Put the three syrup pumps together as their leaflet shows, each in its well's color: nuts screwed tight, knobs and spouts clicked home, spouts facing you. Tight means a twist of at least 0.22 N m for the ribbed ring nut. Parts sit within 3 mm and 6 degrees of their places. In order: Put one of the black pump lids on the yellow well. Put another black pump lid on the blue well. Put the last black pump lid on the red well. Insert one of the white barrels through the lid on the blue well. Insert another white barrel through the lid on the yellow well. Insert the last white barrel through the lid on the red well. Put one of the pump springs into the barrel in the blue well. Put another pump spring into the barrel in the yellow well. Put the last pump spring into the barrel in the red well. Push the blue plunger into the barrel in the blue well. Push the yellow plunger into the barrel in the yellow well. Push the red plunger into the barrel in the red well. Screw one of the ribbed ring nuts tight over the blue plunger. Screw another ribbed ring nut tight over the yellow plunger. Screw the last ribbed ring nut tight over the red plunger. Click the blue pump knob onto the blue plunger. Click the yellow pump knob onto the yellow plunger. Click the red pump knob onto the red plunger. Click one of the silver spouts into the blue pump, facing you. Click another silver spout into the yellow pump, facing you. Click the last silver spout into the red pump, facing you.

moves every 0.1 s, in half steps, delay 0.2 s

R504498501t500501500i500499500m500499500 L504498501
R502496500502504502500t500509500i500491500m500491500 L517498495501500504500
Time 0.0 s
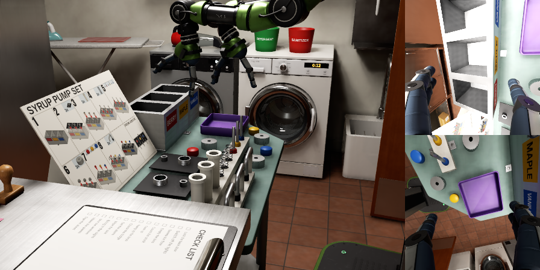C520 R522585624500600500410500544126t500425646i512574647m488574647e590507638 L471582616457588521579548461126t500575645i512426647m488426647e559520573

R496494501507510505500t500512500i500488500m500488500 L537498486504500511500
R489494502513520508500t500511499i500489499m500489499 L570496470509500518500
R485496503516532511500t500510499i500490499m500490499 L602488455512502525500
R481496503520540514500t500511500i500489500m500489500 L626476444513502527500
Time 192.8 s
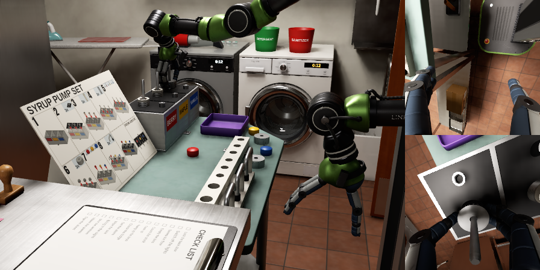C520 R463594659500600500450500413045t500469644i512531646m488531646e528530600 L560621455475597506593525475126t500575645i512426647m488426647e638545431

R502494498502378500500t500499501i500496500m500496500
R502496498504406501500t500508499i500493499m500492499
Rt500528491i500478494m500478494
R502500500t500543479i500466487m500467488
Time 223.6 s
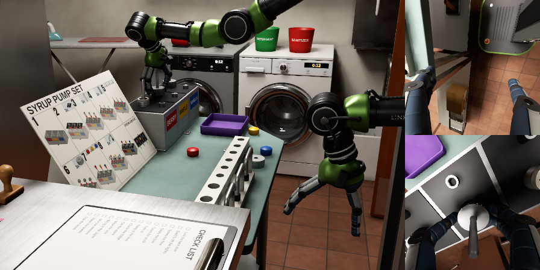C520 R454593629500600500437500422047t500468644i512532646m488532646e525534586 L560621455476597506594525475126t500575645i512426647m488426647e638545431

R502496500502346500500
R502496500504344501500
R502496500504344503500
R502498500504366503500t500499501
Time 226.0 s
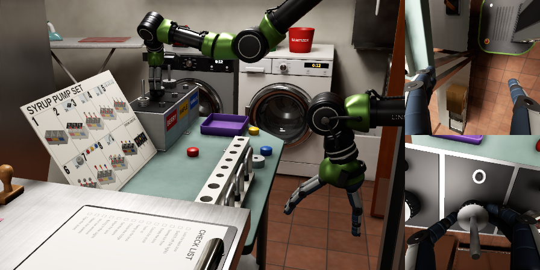C520 R454593629500600498507498400050t500466644i512533646m488534646e535548582 L560621455475597506593525475126t500575645i512426647m488426647e638545431

R502498502504410503500t500511499i500492499m500492499
R502498500502474502500t500528492i500479495m500479495
R504500501500546500500t500541480i500467488m500467489
R504500499500602500500t500537482i500470490m500470490
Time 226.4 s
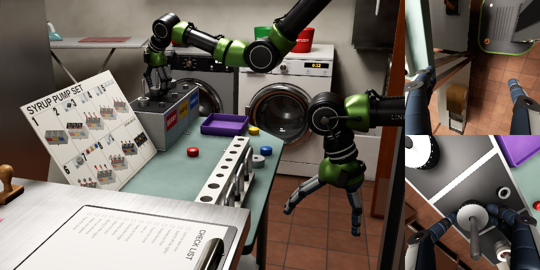C520 R454593629501600500572500431048t500467645i512532646m488532646e544555583 L560621455476597506593525475126t500575645i512426647m488426647e638545431

R504498499500636500500t500531487i500475492m500475492
R504498499502650500500t500525492i500480495m500479495
R504498499502656500500t500520494i500484496m500483496
R504498499504658499500m500484496
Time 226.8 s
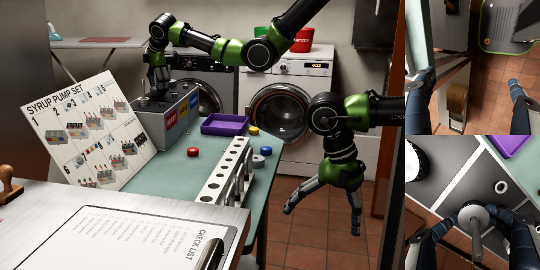C520 R454593629501600499544498410042t500471644i512530646m488530646e540552582 L560621455476597506594525475126t500575645i512426647m488426647e638545431

R504498499504660499500t500519494i500484496
R504498499505638497500t500511497i500491498m500491498
R504496501503594496500t500501500i500499500m500499500
R504496501502530498500t500499500i500501500m500501500
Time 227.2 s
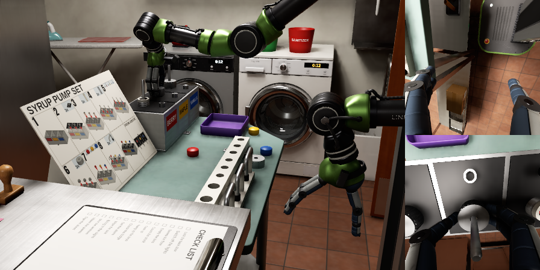C520 R454593629499600498464498407043t500470644i512530646m488530646e529541584 L560621455475597506593525475126t500575645i512426647m488426647e638545431

R504496501502456498500t500498500i500503500m500503500
R502496500500400500500
R504496501500366500500
R502496500502352500500
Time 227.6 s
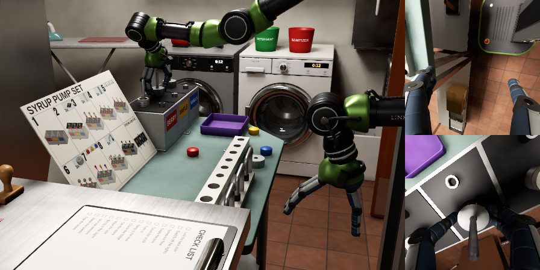C520 R454593629499600500438499422047t500467644i512532646m488532646e525535586 L560621455476597506594525475126t500575645i512426647m488426647e638545431

R504498501504346501500
R502498500504344501500
R502498500504344501500
R500496500504366503500t500499502i500500501m500500501
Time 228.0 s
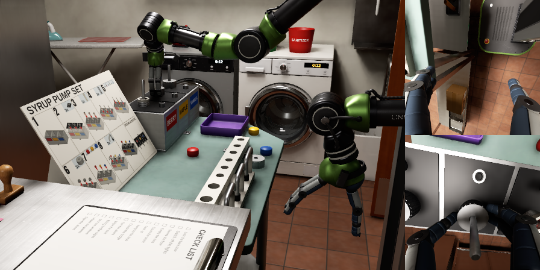C520 R454593629500600498507498400050t500466644i512533646m488534646e535548582 L560621455475597506593525475126t500575645i512426647m488426647e638545431

R502498502504410503500t500510499i500492499m500492499
R502498500502474502500t500527492i500479495m500479495
R502500500500546500500t500542480i500468489m500467489
R502498498500602500500t500537482i500471490m500470490
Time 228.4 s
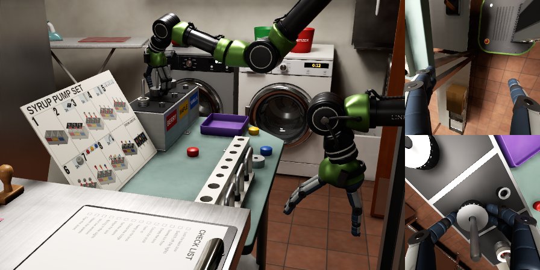C520 R454593629501600500572500431048t500467645i512532646m488532646e544555583 L560621455476597506593525475126t500575645i512426647m488426647e638545431

R504498499500636500500t500531488i500476493m500475493
R504498499502650500500t500525492i500480495m500480495
R504498499504656501500t500520494i500484496m500483496
R504498499504658499500t500519494i500484496m500484496
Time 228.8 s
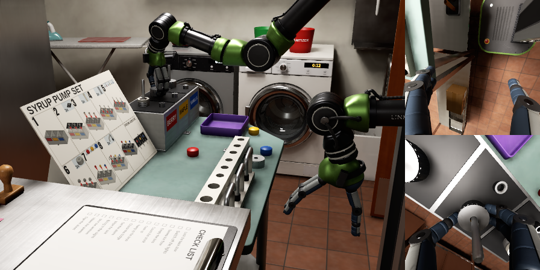C520 R454593629501600499544498410042t500471644i512529646m488530646e540552582 L560621455476597506593525475126t500575645i512426647m488426647e638545431

R504498499504660499500i500485496
R504498501504638499500
R504496501505594497500
R504496501503550496500t500521494i500483496m500483496
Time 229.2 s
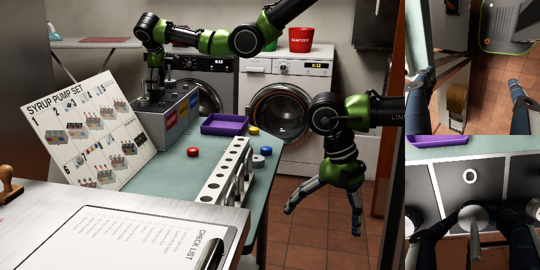C520 R454593629499600498464498407043t500470644i512530646m488530646e529541584 L560621455475597506593525475126t500575645i512426647m488426647e638545431

hold
hold
hold
hold
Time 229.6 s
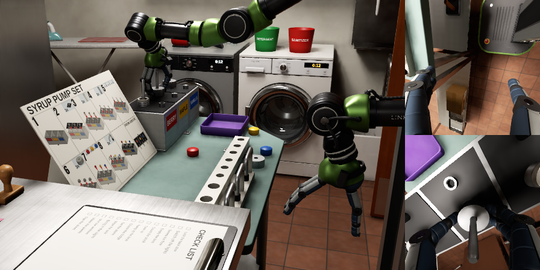C520 R454593629500600500431500428043t500470644i512530646m488530646e523532586 L560621455476597506594525475126t500575645i512426647m488426647e638545431

Rt500516496i500488497m500487497
R502496498500494500500t500505499i500496499m500496499
R502496500500454500500t500499500i500501500m500501500
R502496500500410500500t500498500i500502500m500502500
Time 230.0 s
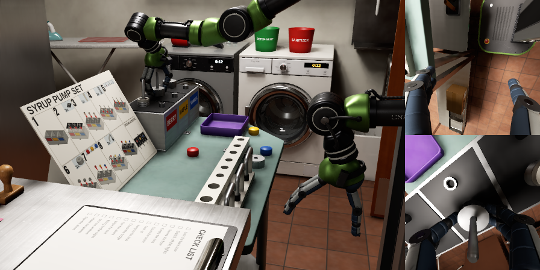C520 R454593629500600500430500428043t500470644i512530646m488531646e523532587 L560621455476597506593525475126t500575645i512426647m488426647e638545431

R502496500502372500500t500498500i500502500m500502500
R502498498502354500500m500502500
R502498498502346500500i500501500
R502498500502344500500
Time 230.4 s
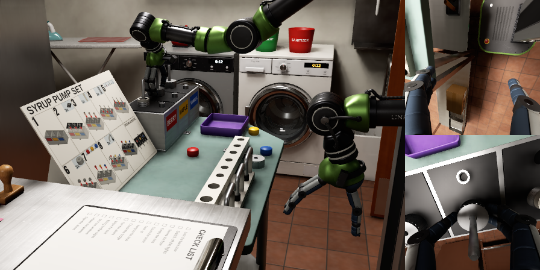C520 R454593629500600499469499405049t500467644i512532646m488533646e528540584 L560621455476597506593525475126t500575645i512426647m488426647e638545431

R502498500502344502500
R500496502504352503500t500499501i500497501m500497501
R500496502504392503500i500496501m500496501
R500498502504444503500m500496501
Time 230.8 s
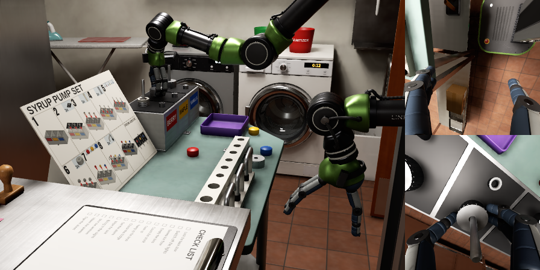C520 R454593629501600498549498413050t500466644i512533646m488534646e540552582 L560621455476597506593525475126t500575645i512426647m488426647e638545431

R502500500502520502500t500509499i500494499m500494499
R504500501500582502500t500528491i500479494m500480494
R504500501500626500500t500543480i500467487m500467487
R504498501500646500500t500542479i500467487m500467487
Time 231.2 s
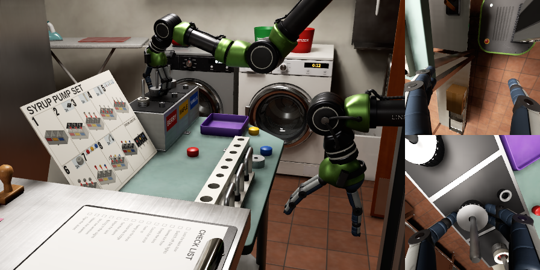C520 R454593629500600500570500429045t500467645i512529647m488530647e544555583 L560621455475597506593525475126t500575645i512426647m488426647e638545431

R504498501502654500500t500539482m500467488
R504498499504656501500t500535485i500470489m500469489
R504498499504656499500t500533486i500471490m500471490
R504498501504648499500t500532488i500472491m500472491
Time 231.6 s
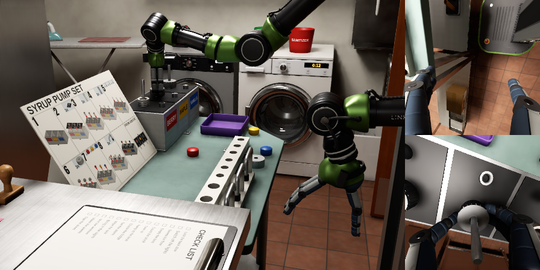C520 R454594629500600498502498400042t500470644i512529646m488529646e536549582 L560621455476597506593525475126t500575645i512426647m488426647e638545431

R504496501503610496500t500531488i500473491m500473491
hold
R504496501502528498500t500530489i500474492m500474492
R504496501
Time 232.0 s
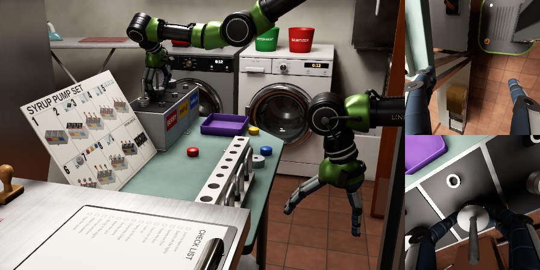C520 R454594629500600499435499424042t500470644i512529646m488529646e525535586 L560621455475597506593525475126t500575645i512426647m488426647e638545431

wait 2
Rt500523493i500480495m500480495
R504496501500496500500t500508499i500493499m500493499
R504496501500474500500t500499500i500501500m500501500
R502496500500446500500t500498500i500502500m500502500
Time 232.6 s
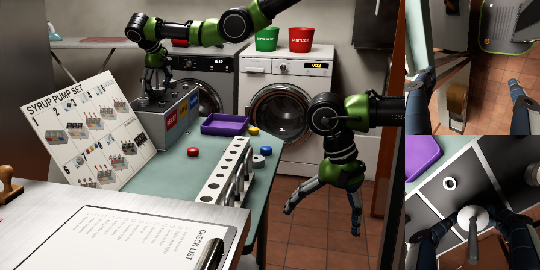C520 R454594629500600500430500429042t500470644i512529646m488530646e523532587 L560621455476597506594525475126t500575645i512426647m488426647e638545431

R502496500502424500500t500497500i500503500m500503500
R502496500502416498500t500507500i500494499m500494499
R502498498502436498500t500526493i500479495m500479495
Rt500541481i500465488m500466488
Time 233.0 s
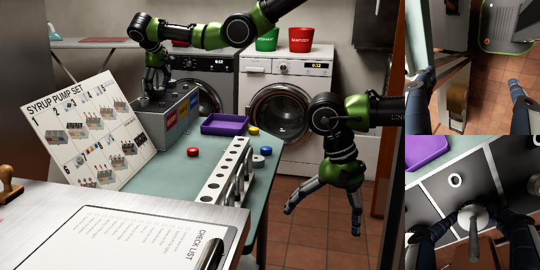C520 R454593629500600499447499415048t500467644i512532647m488532647e526537585 L560621455476597506593525475126t500575645i512426647m488426647e638545431

R502500498t500543477i500463485m500463485
R502500498500498500500t500538482i500468488m500467488
R502502498500526502500t500533486i500471490m500470490
R502500498500556500500t500530488i500473491m500473491
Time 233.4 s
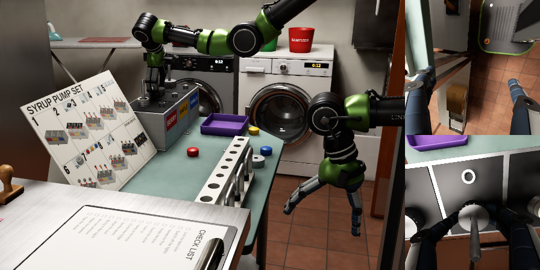C520 R454593629500600500471500404042t500471644i512530646m488531646e530543583 L560621455476597506593525475126t500575645i512426647m488426647e638545431

R502500498502580500500t500528489i500475492m500474492
R504500499502586498500t500527490i500476493m500475493
R504500501502566498500t500527490i500477493m500476493
Rt500528490i500477493
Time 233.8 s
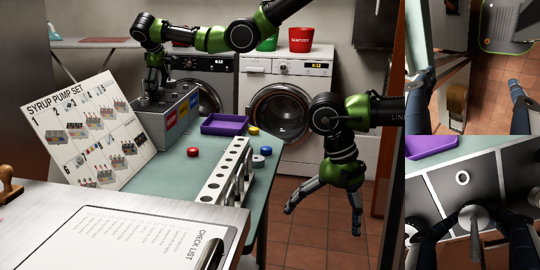C520 R454593629500600499452499412042t500471644i512530646m488531646e527538585 L560621455475597506593525475126t500575645i512426647m488426647e638545431

R501500504502520500500
Rt500527490i500481494
Rt500526491
Ri500482495
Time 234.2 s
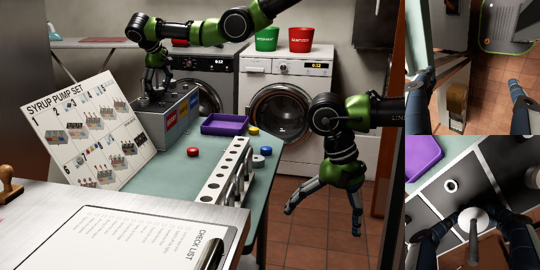C520 R455593628500600500430500428041t500470644i512527646m488531646e523532586 L560621455475597506593525475126t500575645i512426647m488426647e638545431

Rt500520494i500486496m500481495
Rt500507498i500495499m500493499
R499498506t500499500i500501500m500501500
R499496506t500498500i500502500m500502500
R499492504t500497500i500502500m500503500
R500472500500498500500t500497500i500502500m500503500
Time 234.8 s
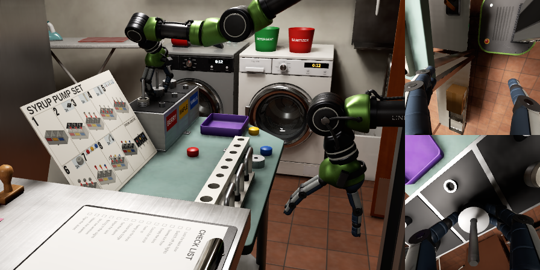C520 R455593628500600500429500430046t500469644i512530646m488533646e523532587 L560621455475597506593525475126t500575645i512426647m488426647e638545431

R503454496500492500500t500497500
R510450490500480500500t500499500m500501500
R522458480500466500500
R546478470500456500500t500499501i500502500
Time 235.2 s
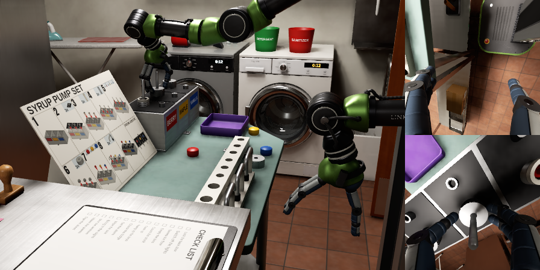C520 R454590629500600500430500428051t500466644i512533646m488536646e523532587 L560621455476597506593525475126t500575645i512426647m488426647e638545431

R573494458500450500500t500498501i500503500
R603506450500450500500
R623512441500450500500t500495500i500505500m500503500
R636516435500456500500t500495500i500505500
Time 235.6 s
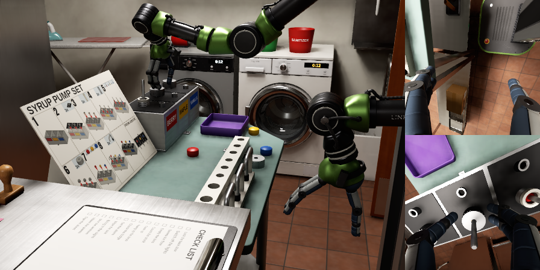C520 R461586624500600500448500415054t500464645i512534646m488536646e531543583 L560621455476597506594525475126t500575645i512426647m488426647e638545431

R639518430500460500500
R640520426500464498500
R636522423500466498500
R633522418500468498500
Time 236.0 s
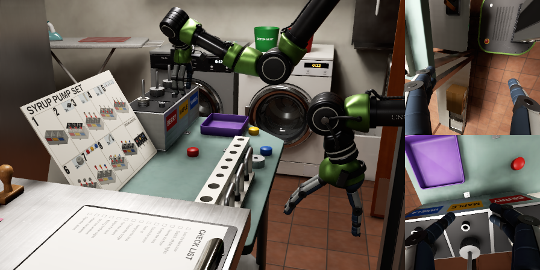C520 R481589614499600500470500405062t500460645i512539646m488539646e551562574 L560621455475597506593525475126t500575645i512426647m488426647e638545431

R628524413500470500500
R625526407498470500500
R620528402498470500500
R614532397498472498500
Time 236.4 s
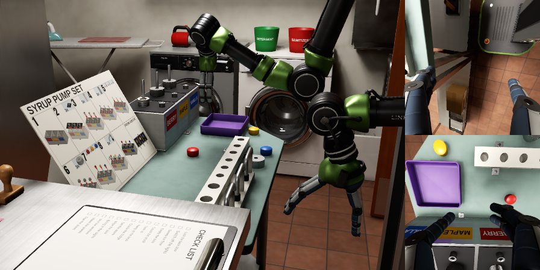C520 R502593602499600501487500401062t500459645i512539646m488539646e573572566 L560621455476597506594525475126t500575645i512426647m488426647e638545431

R607534393500472498500
R598538386500472498500
R589542382500470500500
R577548376498470500500
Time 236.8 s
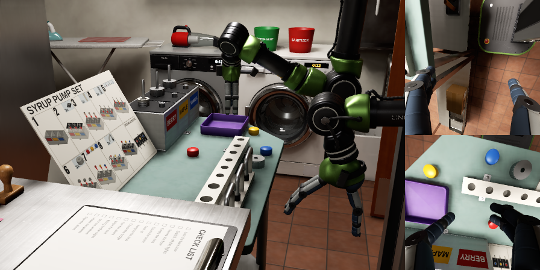C520 R519598586500600501502501400062t500459645i512539646m488539646e596575559 L560621455475597506593525475126t500575645i512426647m488426647e638545431

R566554372498470500500
R550562371498470500500
R535568376498472500500
R520568400498476500500
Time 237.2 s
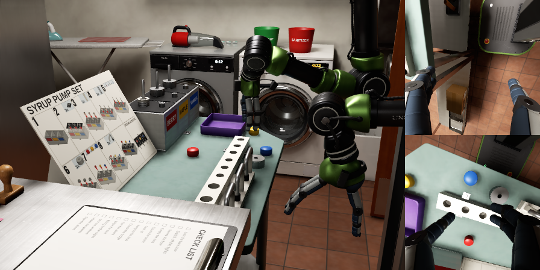C520 R531605566500600501518501402062t500459645i512539646m488539646e615574561 L560621455475597506593525475126t500575645i512426647m488426647e638545431

R509564428498482500500
R504546458
hold
R499510492498498500500
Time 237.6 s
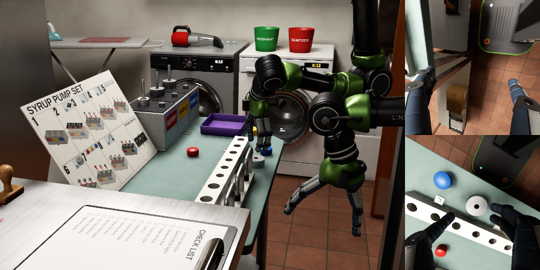C520 R535615551500600501531501405062t500459645i512539646m488539646e618573568 L560621455475597506593525475126t500575645i512426647m488426647e638545431

hold
hold
hold
hold
hold
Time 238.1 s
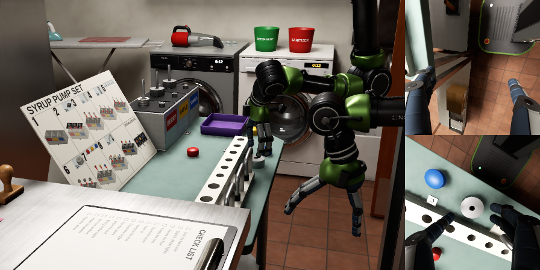C520 R535617550500600500532500405062t500459645i512539646m488539646e618573569 L560621455475597506593525475126t500575645i512426647m488426647e638545431

R498500502
R496502501
hold
hold
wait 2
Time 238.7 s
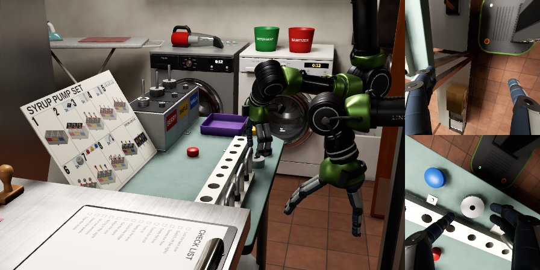C520 R534618550500600500532500405062t500459645i512539646m488539646e618573568 L560621455475597506593525475126t500575645i512426647m488426647e638545431

R502520502
R503542505
R503554505
R503554505t500504500i500496500m500496500
R502538502t500511500i500490500m500495500
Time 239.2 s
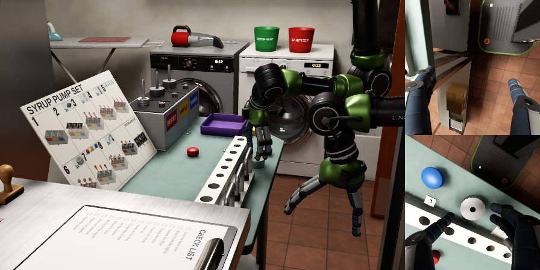C520 R535621550500600500532500405062t500459645i512539646m488539646e618573568 L560621455475597506593525475126t500575645i512426647m488426647e638545431

Rt500506500i500494500m500495500
R500510500t500505500i500495500m500495500
Rt500503500i500496500m500495500
Rt500500501i500500501m500499500
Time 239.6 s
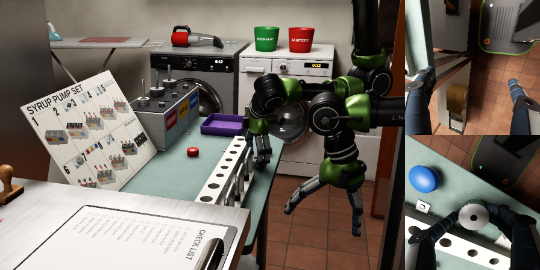C520 R535627551500600500532500405050t500467645i512533646m488534646e619573569 L560621455475597506593525475126t500575645i512426647m488426647e638545431

Rt500512497i500491498m500491498
Rt500528490i500479494m500479494
Rt500538482i500469489m500470490
R500496500500498500500t500531487i500474492m500474492
R504480501500494500500t500529489m500474493
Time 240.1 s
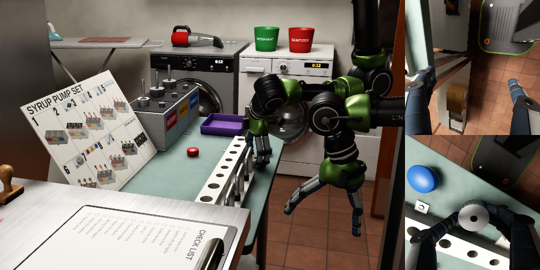C520 R535627551500600500532500405042t500471644i512531646m488531646e619573569 L560621455475597506593525475126t500575645i512426647m488426647e638545431

R508460503500490500500t500526491i500475493m500476494
R500444512500482500500t500525492i500477494m500477494
R486432524500474500500t500524492m500478494
R456424539500470500500t500523493i500479494m500479495
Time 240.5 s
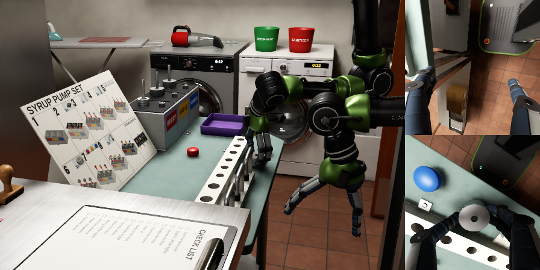C520 R535624551500600500535500406042t500472644i512531646m488531646e620572569 L560621455475597506593525475126t500575645i512426647m488426647e638545431

R430418552500472500500t500522493m500480495
R408416558500476500500t500521494i500480495
R395418562500480500500m500481495
R389420563502482500500t500521494i500481495
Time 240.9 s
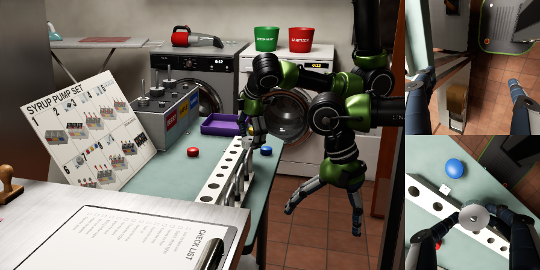C520 R529613556500600500548499413042t500471644i512530646m488531646e619573566 L560621455475597506593525475126t500575645i512426647m488426647e638545431

R387422563502486500500t500521494m500482496
R385422560502486502500t500520494i500482495
R385424560500488502500
R384424558500488502500
